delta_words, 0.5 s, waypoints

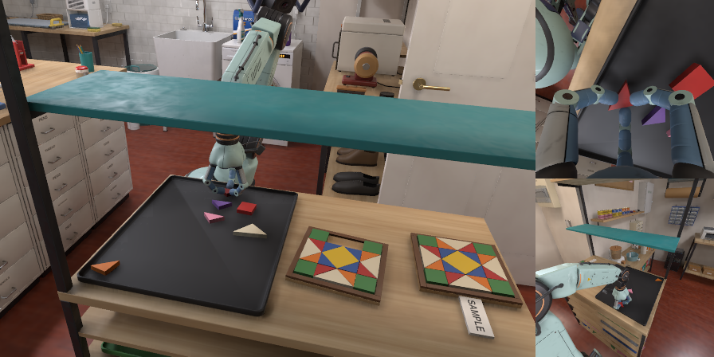R -85 534 927, 0 100 0, -17 0 -99, 18, tips 0 -18 132, 14 9 132, -14 9 132. Base. Camera 547, 2 47 88, 100 -4 0

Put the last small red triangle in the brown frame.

R right 12 up 34 near 8 tipaway 0 close 15t500505497i494496495m506496495 B500500500
